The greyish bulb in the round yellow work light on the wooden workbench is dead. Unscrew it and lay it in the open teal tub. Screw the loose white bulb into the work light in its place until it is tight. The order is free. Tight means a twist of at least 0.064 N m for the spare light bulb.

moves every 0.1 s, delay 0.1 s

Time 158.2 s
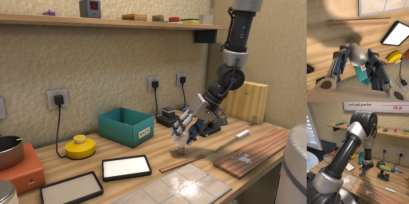C516 R525581425450585517416458466050e567448394

R500485499
R500491500
hold
hold
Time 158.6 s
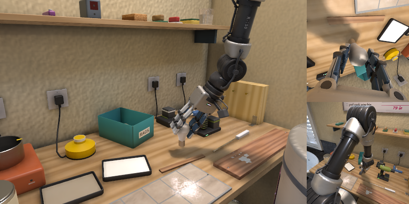C516 R525575425450585517416458466050e569443390

hold
hold
R496494499
R489489498500499500500
R475485497500497500500
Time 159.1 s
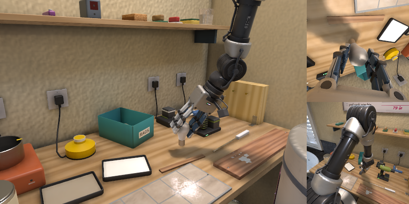C516 R525575425450585517416458466050e569442389

R462485496500494500500
R449487495500493499500
R442490494500493500500
R438492493500493500500
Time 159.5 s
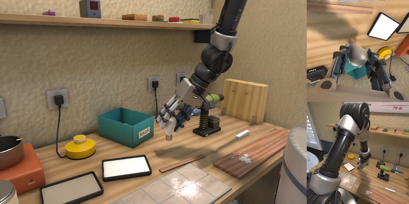C516 R511569424450585514418458460050e563441384

R438493494499492501500
R438493498499492501500
R439494501500492501500
R438494503500493501500
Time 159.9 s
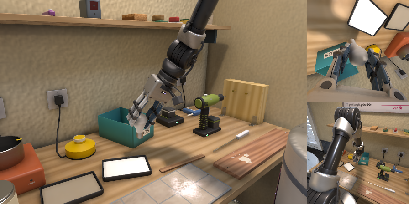C516 R485566422449585508423458452050e552445381

R438494505500493501500
R439494506500493501500
R439495507500492501500
R441497506500493501500
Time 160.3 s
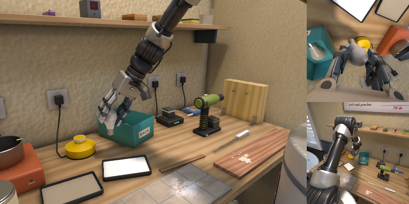C516 R460564424448585502429458444050e541456381

R446499505500494502500
R461503504500496502500
R475506503
R487506502499499501500
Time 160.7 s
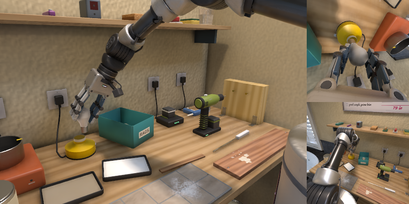C516 R438563427447585498434458437050e531473383

R493504502
R498502501
hold
hold
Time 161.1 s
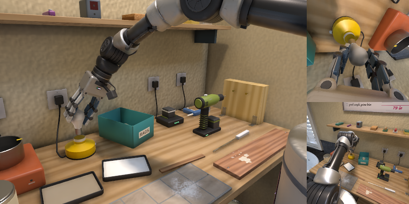C516 R434565427447585497435457437050e529479383

R500500500
hold
R500501500
R500502500
R500504501
R500505501
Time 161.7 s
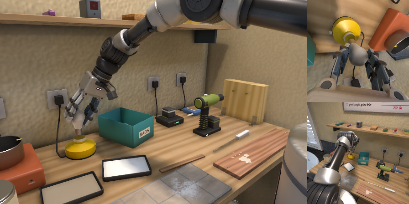C516 R434565427447585497435457437050e529479383

R500506500
R500505500
R500503500
hold
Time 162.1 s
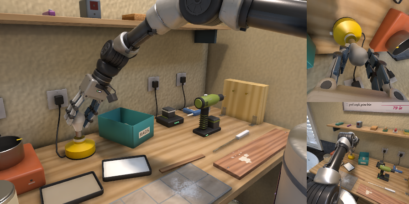C516 R434567427447584497435457437050e529480384

hold
R500502500499505498509
R500502500497511497500
R500503500494520495500
